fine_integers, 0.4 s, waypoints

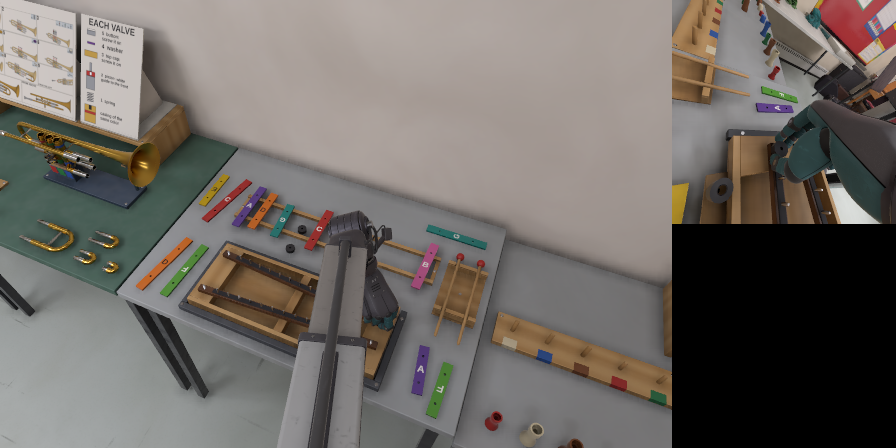R 561 287 66, 2 0 -100, -27 -96 -1, 17, tips 16 31 122, 23 64 123, 6 64 123, -8 29 64, -17 31 56. Base. Camera 111 7 1000, 47 44 -76, 69 -73 1
56110,28714,6572,-31089,4286,-252,1746,1583,3137,12203,2342,6366,12282,629,6399,12325,-757,2894,6421,-1655,3101,5643,0,0,0

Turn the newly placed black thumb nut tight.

56201,28680,6637,-29416,11202,-33,234,1668,4018,11913,2241,5913,12179,608,5559,12021,-785,2922,6242,-1618,3093,5807,4,-9,0
